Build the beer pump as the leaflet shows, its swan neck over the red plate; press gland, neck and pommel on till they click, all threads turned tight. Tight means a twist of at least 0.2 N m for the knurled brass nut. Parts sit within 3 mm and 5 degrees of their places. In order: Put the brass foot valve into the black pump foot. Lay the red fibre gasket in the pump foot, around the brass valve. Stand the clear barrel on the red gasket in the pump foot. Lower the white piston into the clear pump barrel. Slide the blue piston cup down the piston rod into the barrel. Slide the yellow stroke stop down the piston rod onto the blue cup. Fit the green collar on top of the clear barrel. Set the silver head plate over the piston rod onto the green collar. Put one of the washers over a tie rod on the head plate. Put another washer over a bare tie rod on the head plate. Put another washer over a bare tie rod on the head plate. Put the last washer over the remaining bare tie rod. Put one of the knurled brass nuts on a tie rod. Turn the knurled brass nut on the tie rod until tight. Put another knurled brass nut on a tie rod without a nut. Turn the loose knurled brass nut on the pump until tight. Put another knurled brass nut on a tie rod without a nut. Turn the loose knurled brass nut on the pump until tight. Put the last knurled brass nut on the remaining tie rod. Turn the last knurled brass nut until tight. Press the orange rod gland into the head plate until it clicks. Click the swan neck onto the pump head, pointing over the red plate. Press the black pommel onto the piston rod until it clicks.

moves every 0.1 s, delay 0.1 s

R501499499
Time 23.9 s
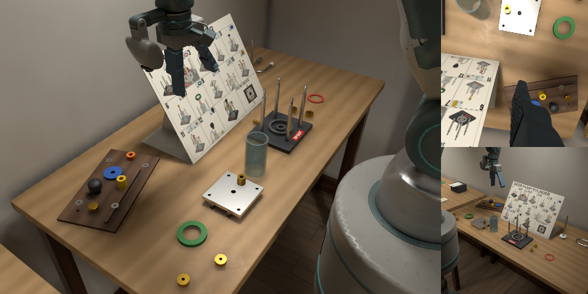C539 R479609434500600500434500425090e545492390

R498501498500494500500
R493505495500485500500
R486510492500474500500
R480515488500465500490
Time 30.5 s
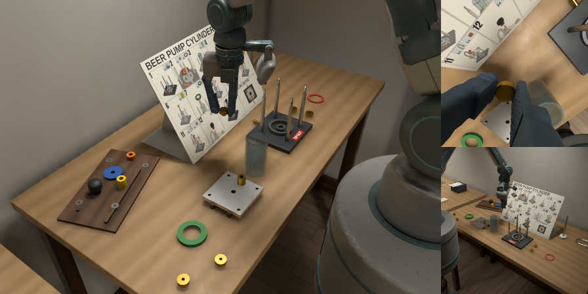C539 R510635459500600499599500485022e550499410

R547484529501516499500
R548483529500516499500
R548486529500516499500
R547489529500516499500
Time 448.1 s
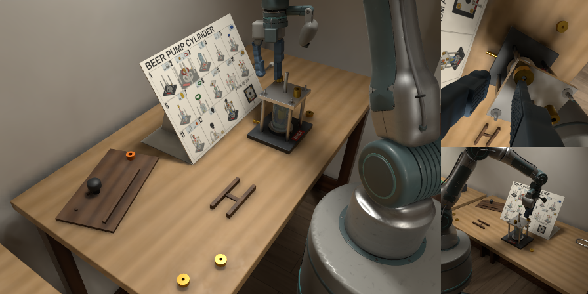C539 R539633496506598480592487463031e566529430

R508505505
R512505502
R512505495
R509505489
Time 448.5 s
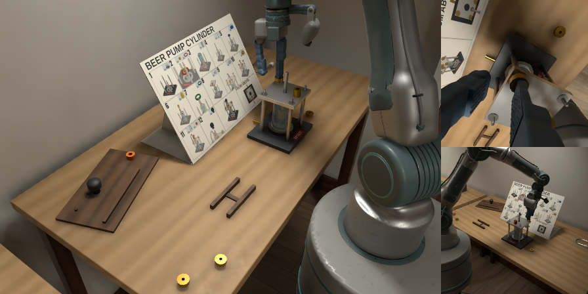C539 R542633498505598480592488463031e567529430

R502505486
R496505486
R491505489
R488505495
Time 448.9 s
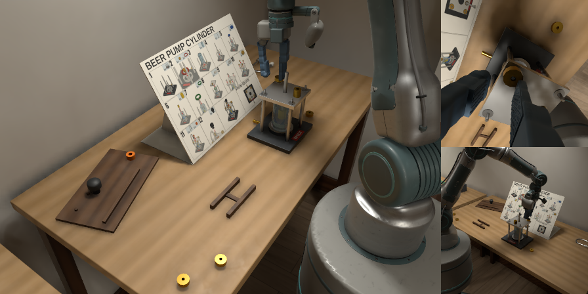C539 R542633494506598481592487463031e567527427

R489505502
R492505507
R498505509
R503504509
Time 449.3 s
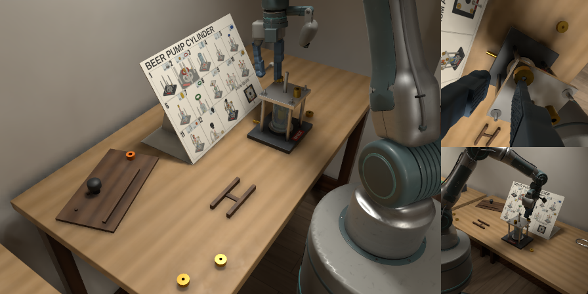C539 R539633496506598480592487463031e566529430

R508504505
R512505502
R511505494
R508505489
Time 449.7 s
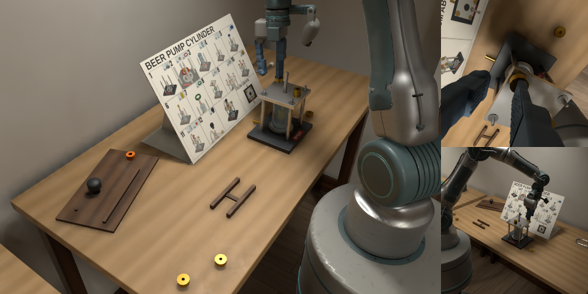C539 R542633498505598481592488463031e567529430

R502505486
R497505486
R491505489
R488505494
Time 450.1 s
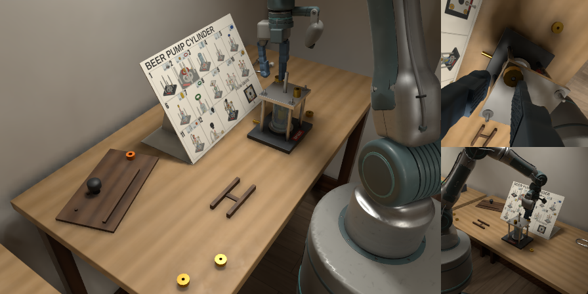C539 R542633494506598481592487463031e567527427

R489505502
R493505507
R498505509
R504505509
